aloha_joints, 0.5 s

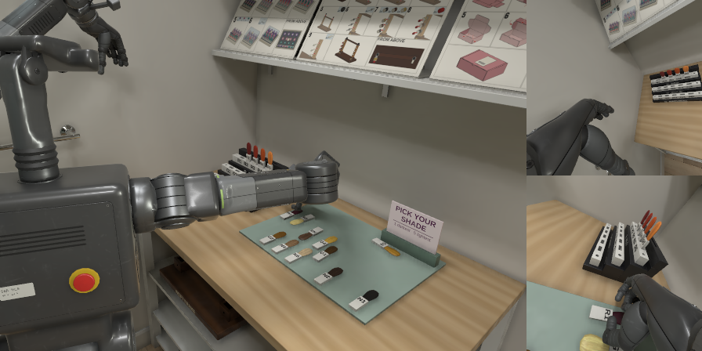R joints 58 93 -67 65 135 -55 -48, 397 -645 43, -2 19 -98, 99 14 1, 17, tips 17 25 106, 17 69 108, 6 44 74, -10 40 66, -22 39 60. L joints 136 -9 -69 39 88 -90 24, 511 -123 508, 7 -4 -100, -86 50 -8, 96, tips 15 12 123, 21 -106 124, 4 -106 125, -13 -107 122, -28 -104 102. Torso joints 222. Base. Camera -660 -179 650, 87 -30 -39, -31 -95 3
[2.374, -0.157, -1.210, 0.675, 1.544, -1.570, 0.427, 1.00, 0.015, 0.012, 0.123, 0.021, -0.106, 0.124, 0.004, -0.106, 0.125, -0.013, -0.107, 0.122, -0.028, -0.104, 0.102, 1.007, 1.621, -1.177, 1.141, 2.349, -0.954, -0.841, 0.17, 0.017, 0.025, 0.106, 0.017, 0.069, 0.108, 0.006, 0.044, 0.074, -0.010, 0.040, 0.066, -0.022, 0.039, 0.060, 0.222, 0.000, 0.000, 0.000]

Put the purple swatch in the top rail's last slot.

[2.374, -0.156, -1.210, 0.676, 1.544, -1.571, 0.427, 1.00, 0.015, 0.012, 0.123, 0.021, -0.106, 0.124, 0.004, -0.106, 0.125, -0.013, -0.107, 0.122, -0.028, -0.104, 0.102, 1.039, 1.464, -1.127, 0.862, 2.364, -1.247, -1.127, 0.17, 0.017, 0.025, 0.106, 0.017, 0.069, 0.108, 0.006, 0.044, 0.073, -0.010, 0.040, 0.066, -0.021, 0.039, 0.060, 0.222, 0.000, 0.000, 0.000]
